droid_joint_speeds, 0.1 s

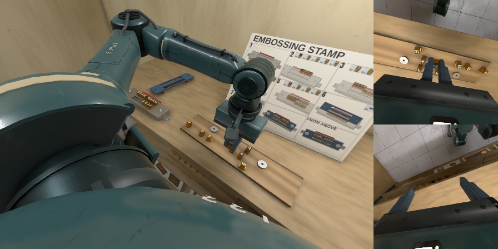R joints 40 112 -14 123 -60 103 -154, 260 -405 257, 0 0 -100, 0 100 0, 110. L joints 98 52 -99 129 92 -85 84, 348 177 81, 0 0 -100, -14 99 0, 13. Torso joints 334. Base. Head 49 47. Camera 81 60 442, 45 52 -73, 76 -65 0

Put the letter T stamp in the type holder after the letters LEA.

[-0.02, 0.00, 0.03, -0.02, 0.01, 0.02, -0.01, 0.00, 0.16, 0.82, -0.13, 0.15, 0.01, -0.07, -1.51, 1.00, -0.007, 0.000, 0.000, 0.00, 0.00, 0.00]
